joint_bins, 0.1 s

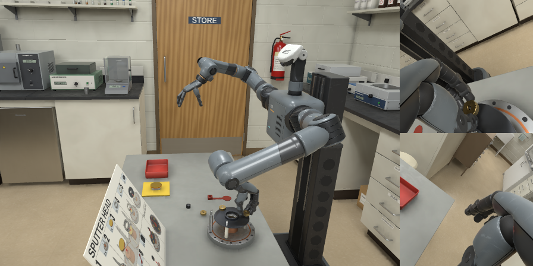R joints 72 101 -50 111 -88 71 -147, 521 -273 290, 0 -1 -100, 100 0 0, 96, tips 17 -13 122, 29 106 123, 6 107 125, -18 107 121. L joints 65 100 -87 84 -60 103 19, 379 466 89, 1 -1 -100, 90 43 1, 15, tips 15 -30 123, 25 -63 125, 6 -59 125, -13 -41 57. Torso joints 558. Base. Camera 635 1343 681, -10 -94 -33, -99 10 2

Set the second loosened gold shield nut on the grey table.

128 128 128 128 128 128 128 255 128 128 128 128 128 128 128 128 128 128 128 128 121 136 127 129 149 113 154 1 128 128 128 128 128 128 128 128 128 128 128 128 128 128 128 128
